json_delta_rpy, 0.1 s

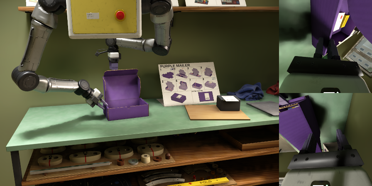R 491 11 269, 2 1 -100, 96 27 2, 60. L 297 62 78, 19 -70 -69, 18 -67 72, 16. Base. Camera -1208 -107 534, 97 -3 -25, -3 -100 -1

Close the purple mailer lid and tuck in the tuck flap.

{"right": {"position": {"x": -10.5, "y": -2.4, "z": -13.3}, "rotation": {"roll": -0.2, "pitch": 0.2, "yaw": 0.0}}, "left": {"grip": 0.15}}
